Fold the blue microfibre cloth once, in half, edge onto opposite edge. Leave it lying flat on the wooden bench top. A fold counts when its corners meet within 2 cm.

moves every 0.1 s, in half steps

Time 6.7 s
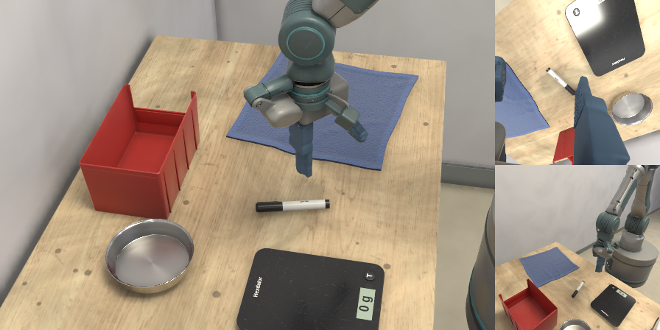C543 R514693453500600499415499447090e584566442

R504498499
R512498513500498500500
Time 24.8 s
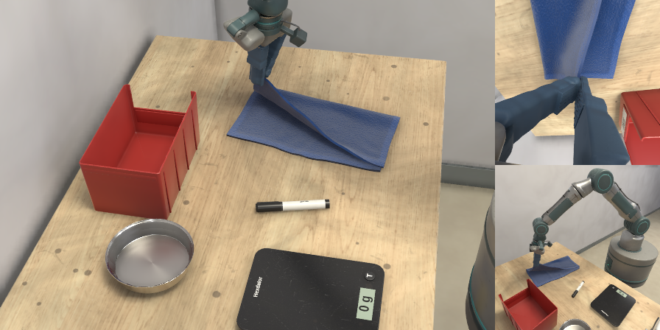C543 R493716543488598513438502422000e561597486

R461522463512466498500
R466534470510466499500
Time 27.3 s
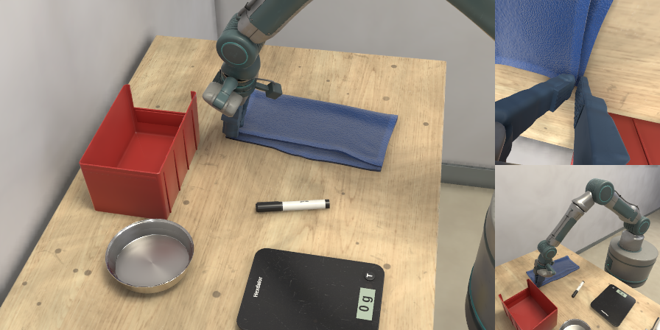C543 R480735527485597518461512408017e548606480

hold
hold
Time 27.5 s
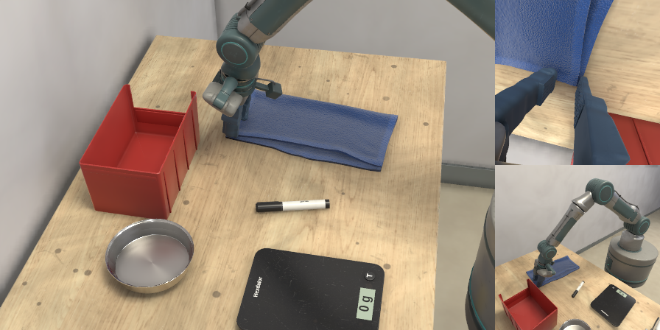C543 R480735527485597518462511408032e548606480

R502494498
R498480486
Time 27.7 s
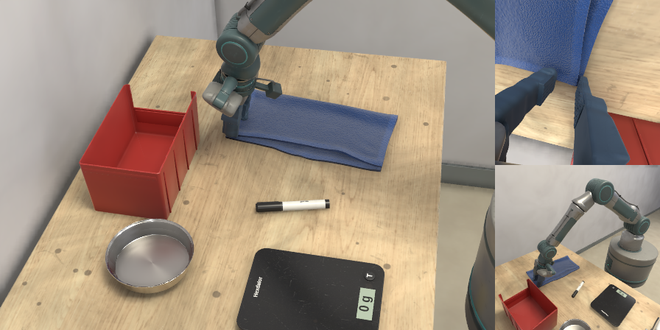C543 R480735527485597518462511408032e548606480

R494458473500500500507
R497430466
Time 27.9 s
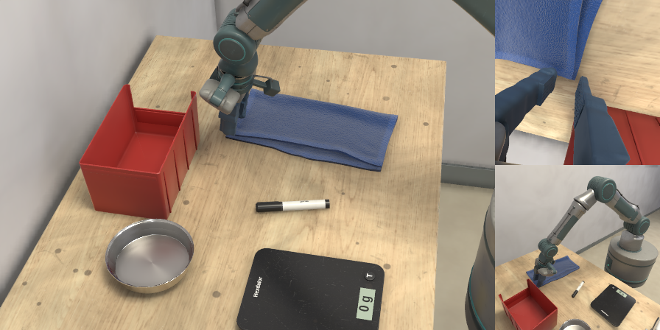C543 R479729524485597518462512408033e549604478

R510412470500500500512
R528404480
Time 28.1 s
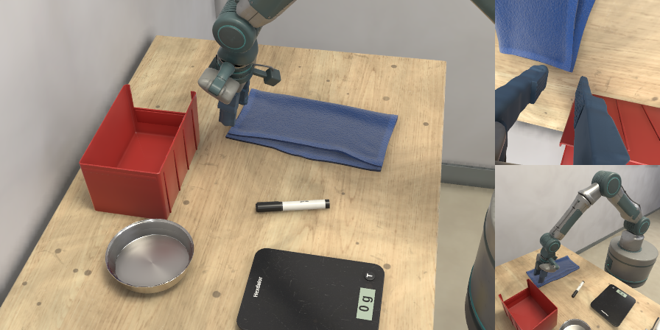C543 R480720521485597519462512408044e552598474

R547408490500500500504
R554416499
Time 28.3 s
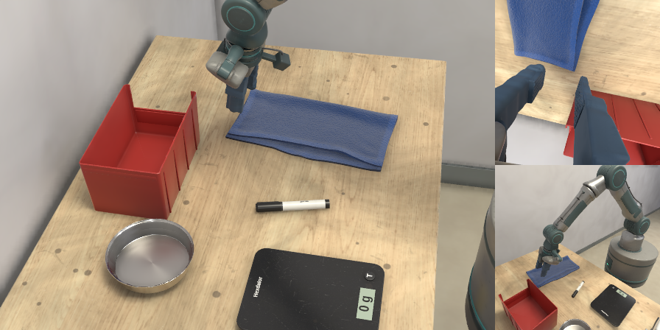C543 R485711520485597519462512408048e558590472

R555426501
R545442502
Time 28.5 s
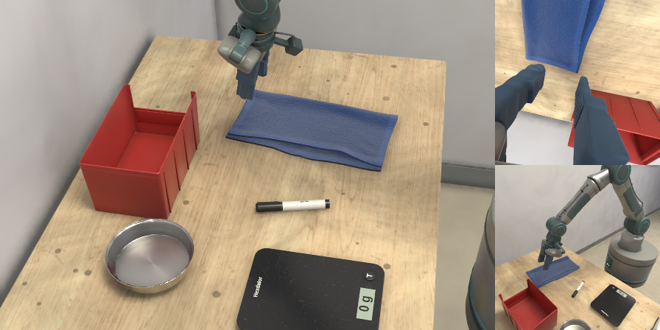C543 R490704520485597519462512408048e564585470

R533456504
R518476502
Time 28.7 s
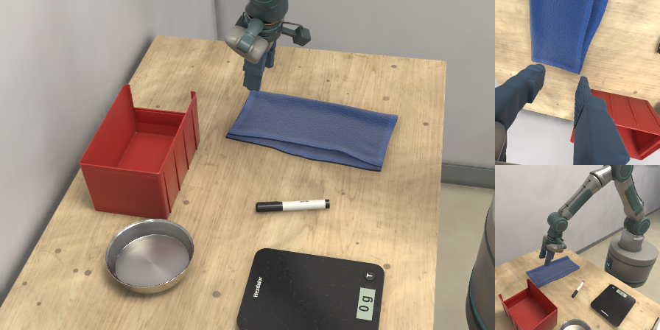C543 R493701521485597519462512408048e567581469

R510490499498500498503
hold
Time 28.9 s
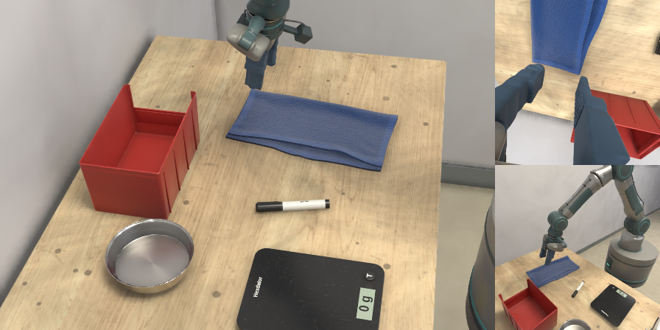C543 R493700520485597518462511408051e568581469

R502498500500500500500
hold
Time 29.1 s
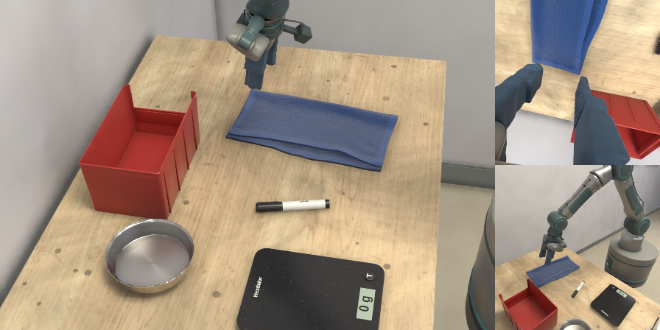C543 R493700520485597518462511408051e568581469

hold
hold
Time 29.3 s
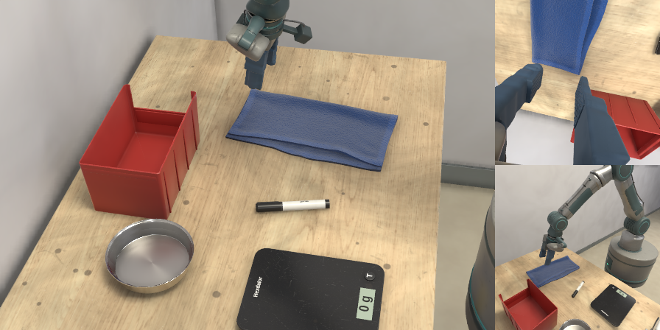C543 R493700520485597518462511408051e568581469

hold
hold
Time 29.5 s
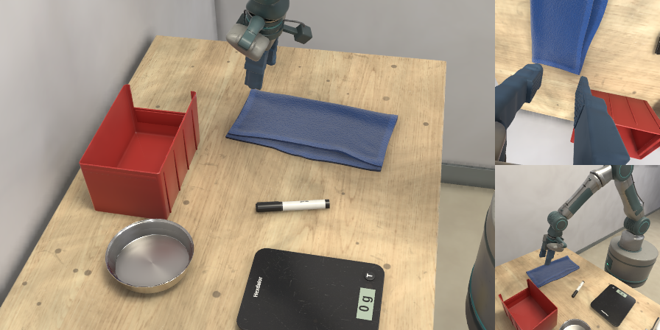C543 R493700520485597518462511408051e568581469

hold
hold
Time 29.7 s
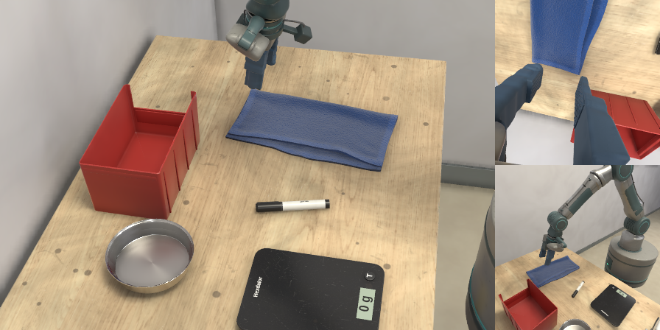C543 R493700520485597518462511408051e568581469

hold
